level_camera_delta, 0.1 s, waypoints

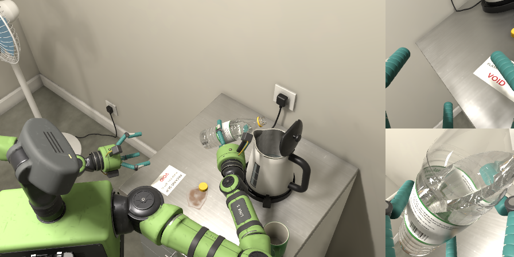R 62 1119 932, -2 12 99, 100 -5 2, 87. L -219 1227 952, 89 21 41, 42 0 -91, 102. Camera 1340, -3 76 65, 100 4 0

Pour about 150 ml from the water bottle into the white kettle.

R495499500505500530490 L499500500501501499500
